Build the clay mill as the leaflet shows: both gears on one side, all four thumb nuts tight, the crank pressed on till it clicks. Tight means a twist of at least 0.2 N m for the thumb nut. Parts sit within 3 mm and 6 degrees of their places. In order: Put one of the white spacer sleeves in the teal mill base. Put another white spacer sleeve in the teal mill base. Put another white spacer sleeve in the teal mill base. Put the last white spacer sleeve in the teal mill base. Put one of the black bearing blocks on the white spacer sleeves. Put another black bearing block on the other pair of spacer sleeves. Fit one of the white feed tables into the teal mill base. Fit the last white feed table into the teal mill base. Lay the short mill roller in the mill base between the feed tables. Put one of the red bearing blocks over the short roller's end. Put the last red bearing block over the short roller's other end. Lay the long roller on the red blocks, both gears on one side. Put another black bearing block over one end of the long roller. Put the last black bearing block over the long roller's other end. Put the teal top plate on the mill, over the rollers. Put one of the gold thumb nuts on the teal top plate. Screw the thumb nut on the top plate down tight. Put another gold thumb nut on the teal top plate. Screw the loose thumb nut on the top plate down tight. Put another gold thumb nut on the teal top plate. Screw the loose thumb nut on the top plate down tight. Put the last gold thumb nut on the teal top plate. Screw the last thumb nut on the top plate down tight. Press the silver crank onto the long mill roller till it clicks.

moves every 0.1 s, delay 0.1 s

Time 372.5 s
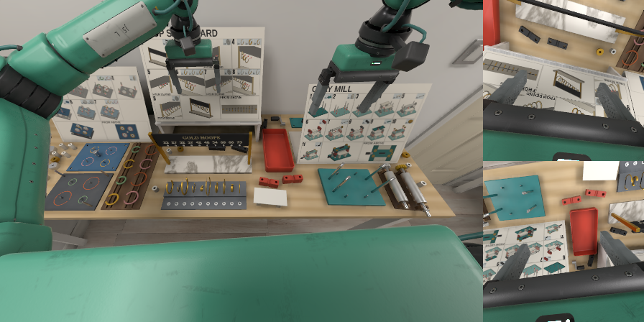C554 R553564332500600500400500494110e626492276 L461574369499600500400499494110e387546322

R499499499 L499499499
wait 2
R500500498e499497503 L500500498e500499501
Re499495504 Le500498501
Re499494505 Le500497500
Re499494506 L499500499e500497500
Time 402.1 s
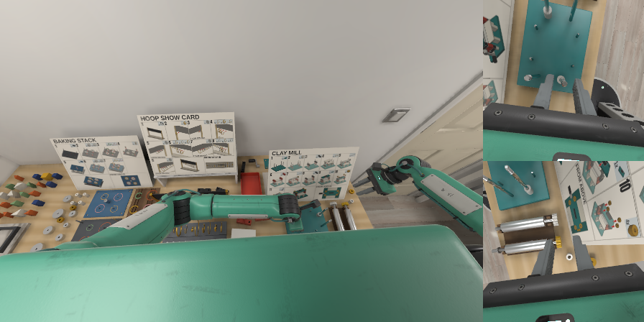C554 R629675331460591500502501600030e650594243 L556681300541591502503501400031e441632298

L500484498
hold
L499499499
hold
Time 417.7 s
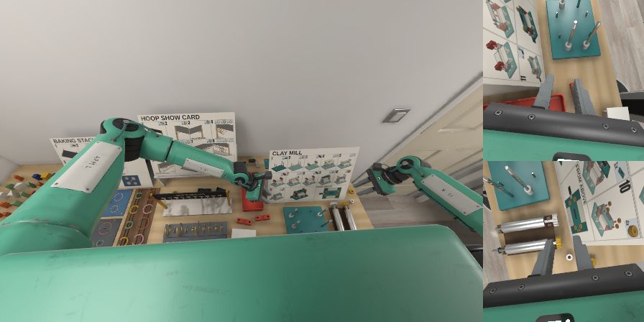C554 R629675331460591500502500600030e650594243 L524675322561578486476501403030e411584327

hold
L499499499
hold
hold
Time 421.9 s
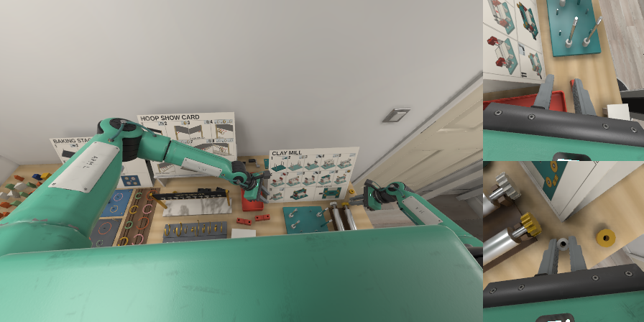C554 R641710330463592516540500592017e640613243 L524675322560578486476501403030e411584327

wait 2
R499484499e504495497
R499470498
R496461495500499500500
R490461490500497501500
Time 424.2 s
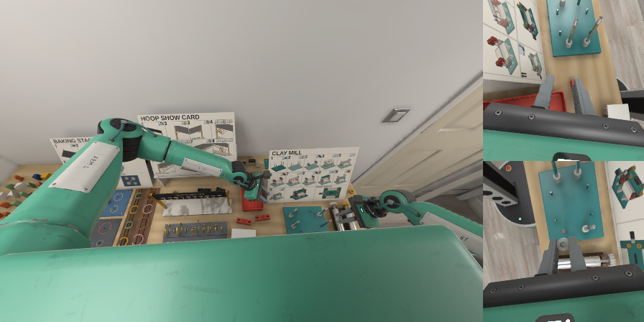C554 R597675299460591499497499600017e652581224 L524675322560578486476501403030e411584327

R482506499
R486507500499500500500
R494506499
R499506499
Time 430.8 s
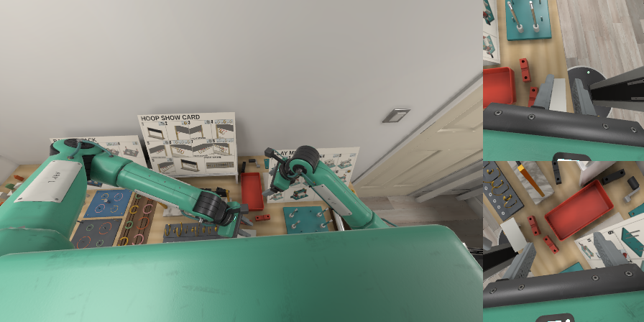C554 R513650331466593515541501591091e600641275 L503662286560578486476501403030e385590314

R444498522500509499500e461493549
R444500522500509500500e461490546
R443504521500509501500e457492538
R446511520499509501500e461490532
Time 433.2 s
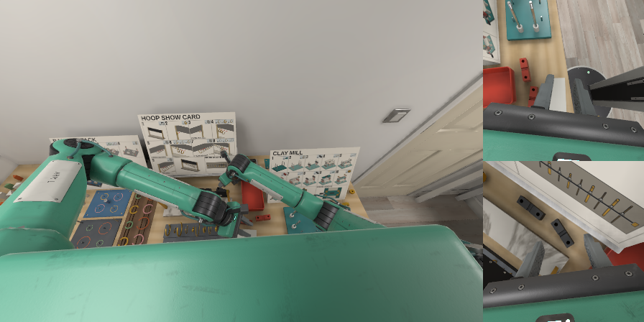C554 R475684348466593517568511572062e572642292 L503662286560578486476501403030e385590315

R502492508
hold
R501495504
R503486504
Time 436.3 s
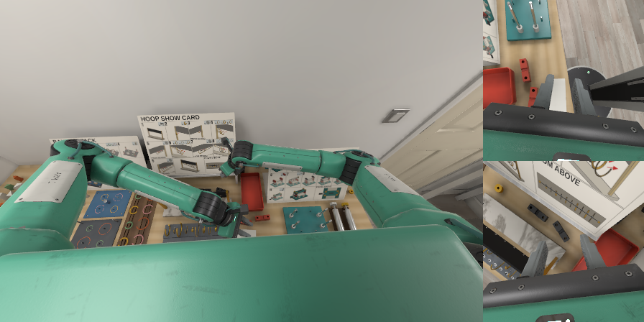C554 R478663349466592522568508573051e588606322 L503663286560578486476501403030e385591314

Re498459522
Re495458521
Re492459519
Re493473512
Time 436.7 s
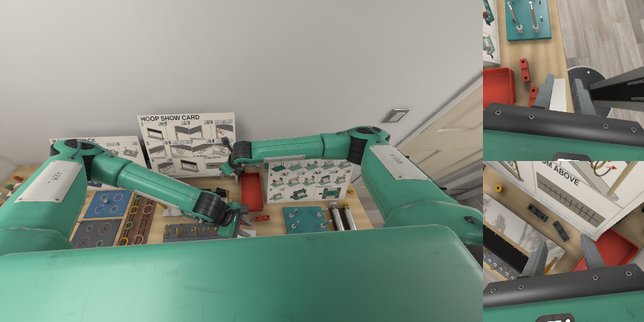C554 R478663349466592521568508573051e587589331 L503663286560578486476501403030e385591314

hold
hold
R501499499
hold
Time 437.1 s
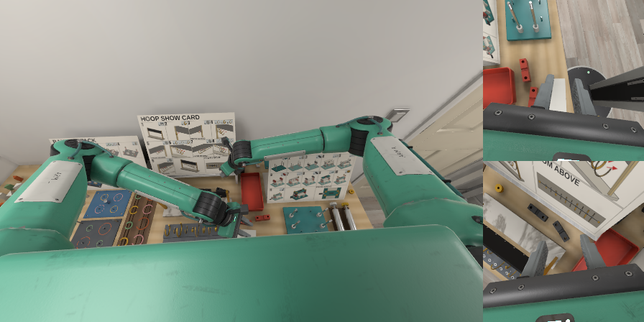C554 R478662349466592521568508573051e586586332 L503663286560578486476501403030e385591314

R500501498500501499539
R494510495501501497500
R488521492501501496500
R489534492498500499500
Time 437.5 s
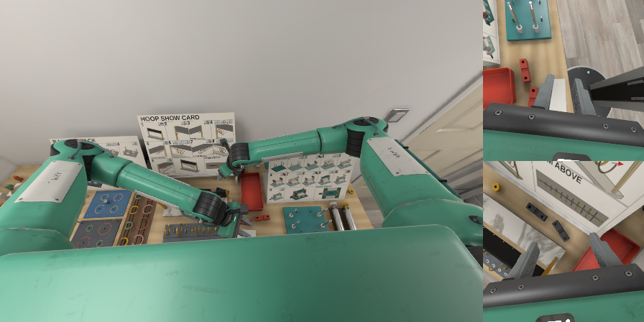C554 R475669347470593522569506572090e582589333 L503663286560578486476501403030e385591314

R494542494495498502500e492521494
R500539496494498504500e496518494
R501529498495498504500
R501514499
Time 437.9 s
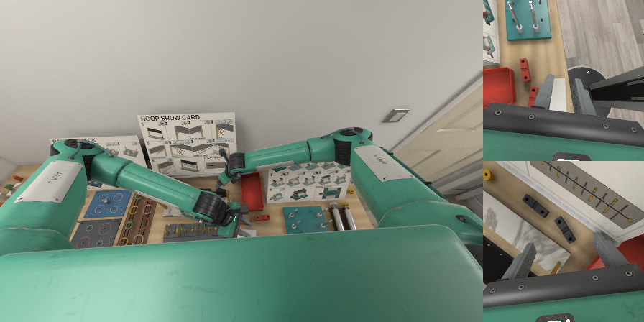C554 R474680347466593515567513573089e579596331 L503662286560578486476501403030e385591314

R501514499
hold
hold
R499525499493499501462
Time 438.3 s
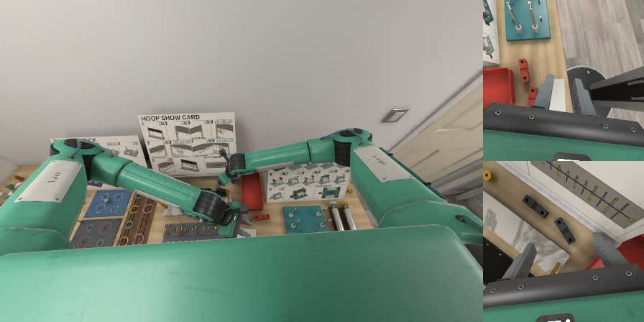C554 R474681348466592518567510574089e579596332 L503663287560578486476501403030e385590315

R497537498491498502500
R493547494
R497502502499500500511 B500500500
hold
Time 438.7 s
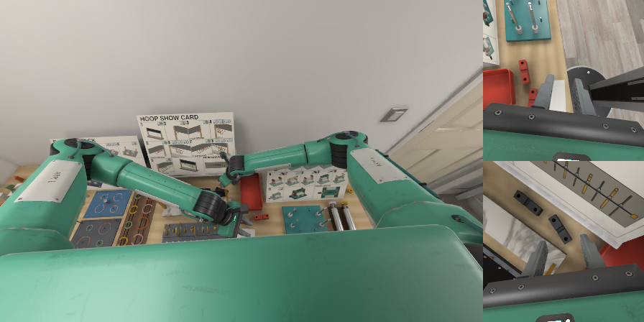C554 R475686347468593516568510573064e577598329 L503662286560578486476501403030e384590314

hold
hold
hold
R502489509505499500484
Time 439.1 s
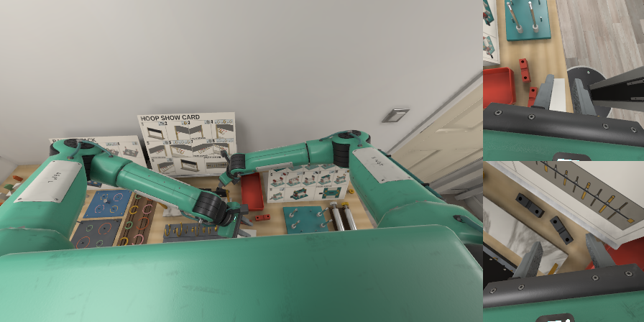C554 R475684348467593515568512572067e579597330 L503662286561578486476501403030e385590315

hold
hold
hold
R500491503
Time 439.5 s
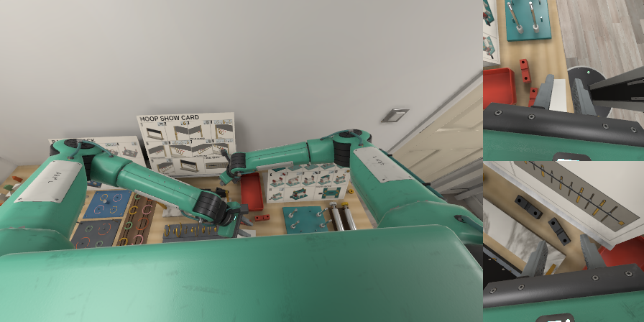C554 R476683349468593516568511572051e579597330 L503662286560578486476501403030e385590314

R501480503
R503469503
R505462501
R506460497e509476506
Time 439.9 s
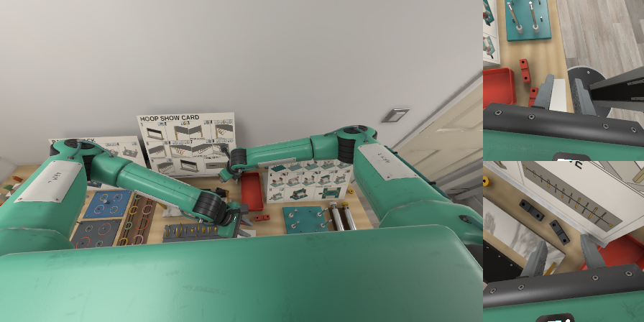C554 R477673349468593518568509573052e583592331 L503662286561578486476501403030e385590314

R506458496
R504467497500499500539
R497498497500498501500
R493527498500497502500
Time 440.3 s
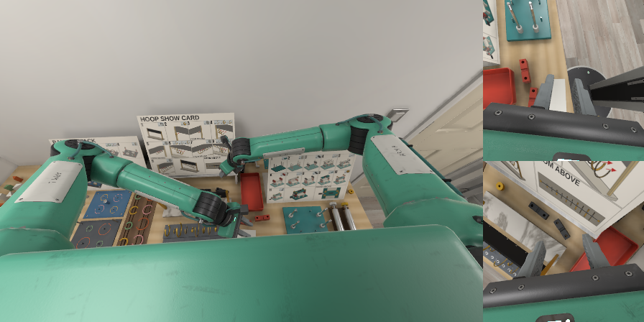C554 R477664349466592518567510574089e585586333 L503663286560578486476501403030e385591314

R492535498499498502500
R494527498
R497513498500499501500e495506499
hold
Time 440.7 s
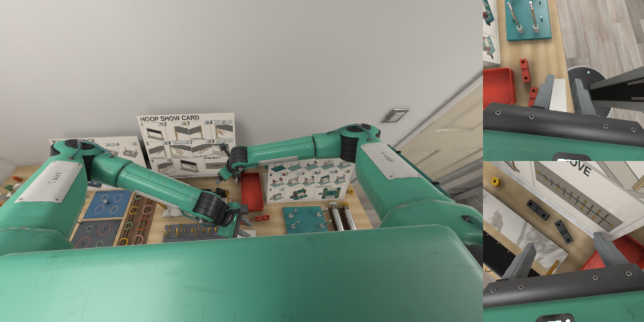C554 R475674348464592517565512575091e582593331 L503663286561578486476501403030e385591314

R501499499
hold
hold
R500501499500500500461
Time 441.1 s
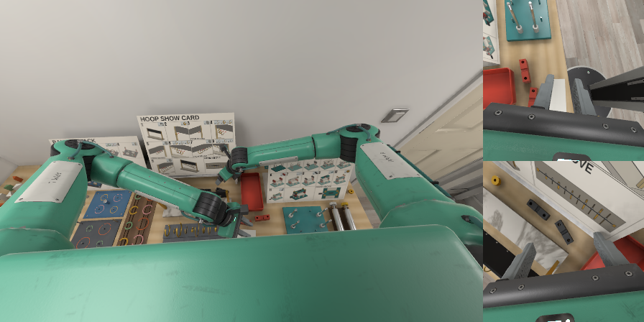C554 R475674348464592517565512575091e582592331 L503663286560578486476501403030e385591314

R498513498
R496527496499501500500
R495536494498501500500
R495539495498501500500e485521494
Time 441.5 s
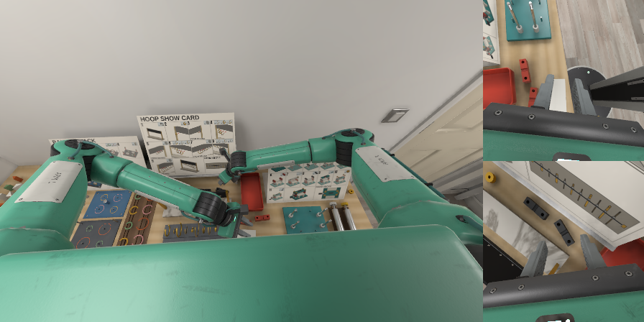C554 R473684347465592515565513575052e579599329 L503663286560578486476501403030e385591314

R495537496498500500500e485519494
R495533497e486517494
R497530497e488516494
R497528498e488515494
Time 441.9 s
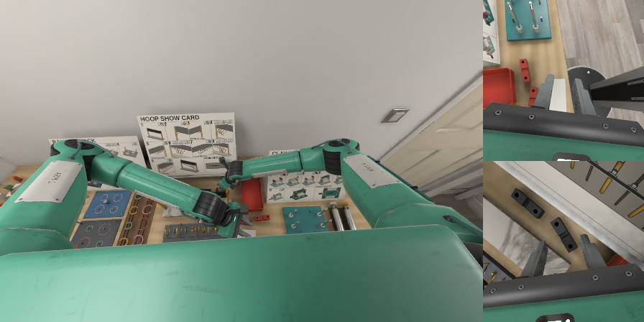C554 R471700346465593513565514574052e574606327 L503663286561578486476501403030e385591314

R498526499e489514493
R497524499e488513493
R497527497e489513494
R497527495494499502460
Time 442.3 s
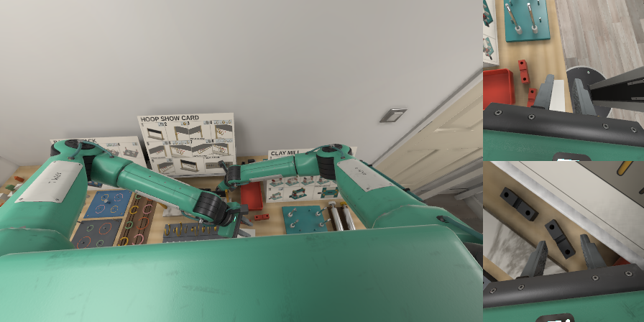C554 R470703350467592521567507574052e569609328 L503663287560579486476501403030e384591316

R496526493492499502460
R498501501498500500500 L498500502
R498501500497498501524
hold
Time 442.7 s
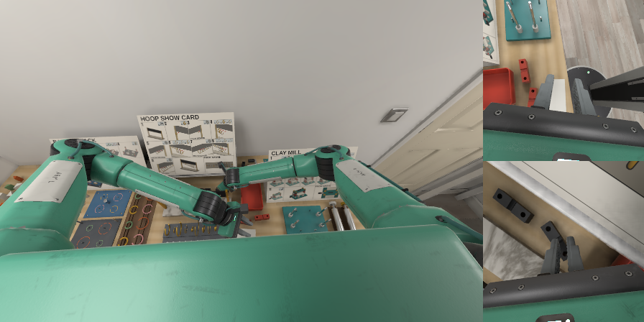C554 R471702349469592524568504573022e570609325 L503663286560578486476501403030e385590314

hold
hold
R500501498497499501500
R500500498
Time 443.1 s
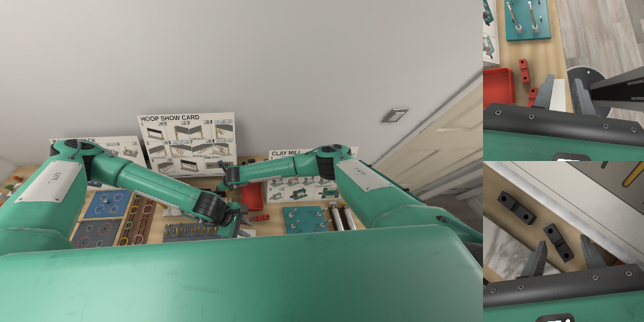C554 R471702349468592522567506574052e571609326 L503663286560578486476501403030e385591314

R501499498
hold
R501498499
hold
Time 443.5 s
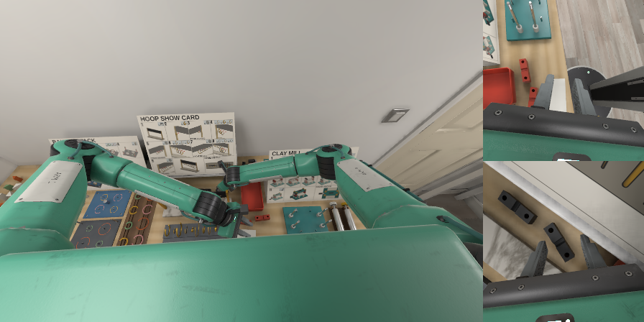C554 R471702348467592521567507574052e571609326 L503663286561578486476501403030e385591314

R502496499
R503484499
R504471499
R506462499e512478509
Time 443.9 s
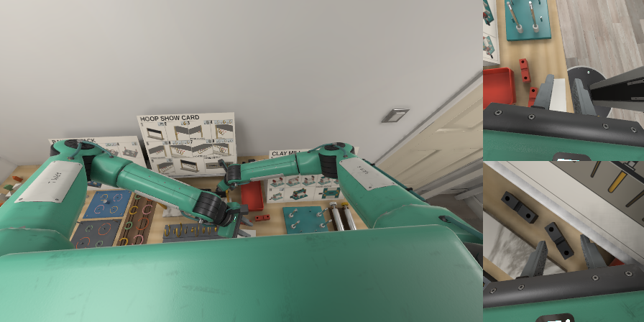C554 R472696348467592520567508574052e574606327 L503663286561578486476501403030e385591314

R509459499e515475509
R516458497e522474507
R524459493e529476504
R532459491e537475500
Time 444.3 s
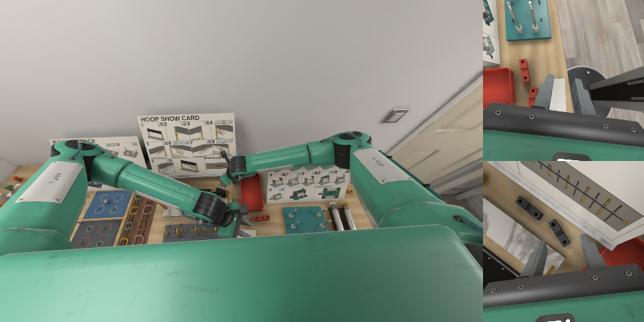C554 R478679347467592520567508574052e584595329 L503663286561578486476501403030e385591314

R538460489e541474496
R541461488e543472493
R538465488
R530472490
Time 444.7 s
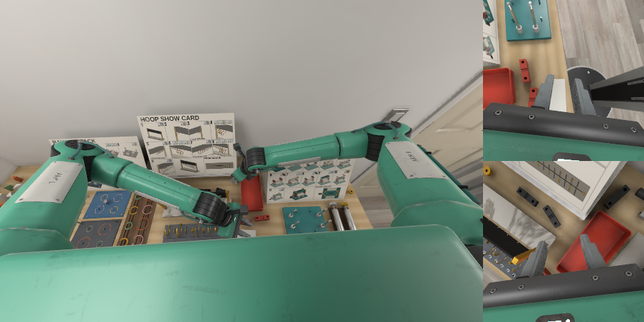C554 R495661343466592521567508574052e601584327 L503663286560578486476501403030e384591314

R521479493
R511489496
hold
hold
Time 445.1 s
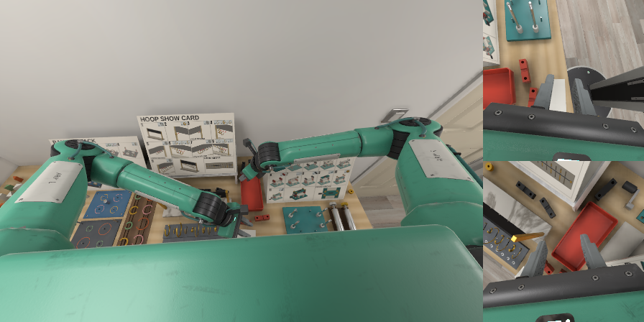C554 R500657342467592520567508574052e607581324 L503663286560578486476501403030e384591314

hold
B500500505
B500500520
B500500539
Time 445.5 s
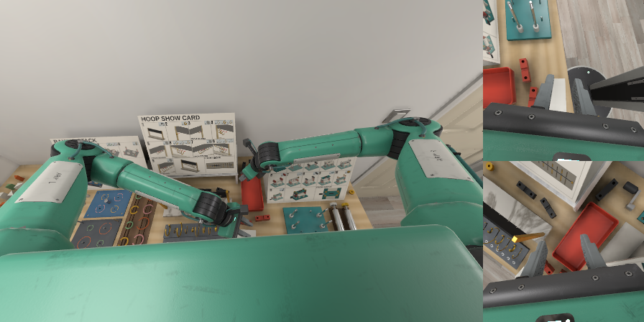C554 R500657342467592520567508574052e607581324 L503663286560579486476501403030e384591314

B500500552
B500500556
B500500552
B500500539
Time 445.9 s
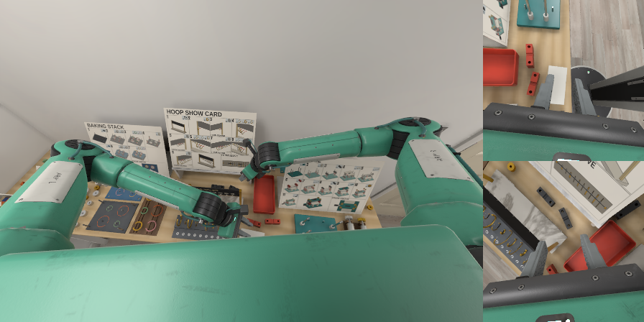C554 R500657342467592520567508574052e608581324 L503663286561578486476501403030e385591313

B500500521
B503499514
B509498525
B516497542
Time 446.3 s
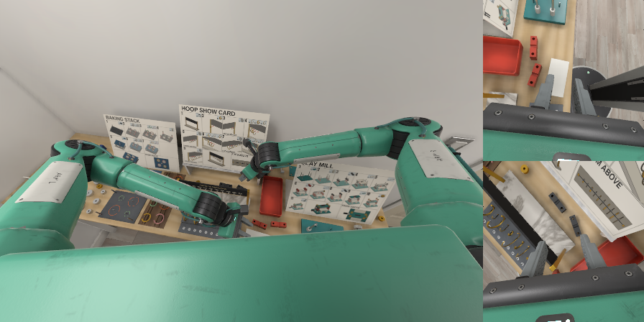C554 R500657342467592520567508574052e607581326 L503663286560579486476501403030e384591315

B521496553
B522496555
B519496548
B513497534
